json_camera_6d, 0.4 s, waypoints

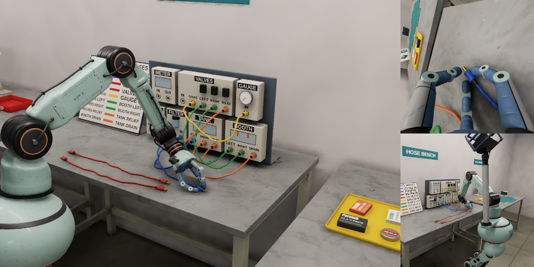R 0 192 1584, 55 78 -31, -45 59 67, 24, tips 0 -21 146, 18 8 146, -18 8 146. Base. Camera 748, 1 -94 -35
{"arm": {"position": [0.000, 0.192, 1.584], "rotation": [-0.703, 0.236, -0.671, -0.448, 0.586, 0.675], "gripper": 0.024, "thumb": [0.000, -0.021, 0.146], "index": [0.018, 0.008, 0.146], "middle": [-0.018, 0.008, 0.146]}, "base": [0.000, 0.000, 0.000]}

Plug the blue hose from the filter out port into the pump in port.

{"arm": {"position": [0.000, 0.195, 1.585], "rotation": [-0.701, 0.241, -0.672, -0.455, 0.574, 0.681], "gripper": 0.000, "thumb": [0.000, -0.012, 0.146], "index": [0.002, 0.002, 0.142], "middle": [-0.002, 0.001, 0.141]}, "base": [0.000, 0.000, 0.000]}
